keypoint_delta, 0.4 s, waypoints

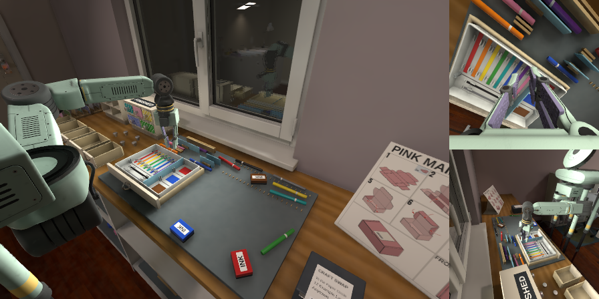R -226 444 747, 1 100 -1, 100 -1 -4, 20. Base. Camera 563, 0 54 84, 100 0 0

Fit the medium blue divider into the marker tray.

R511499577502499483493500523 B500500500
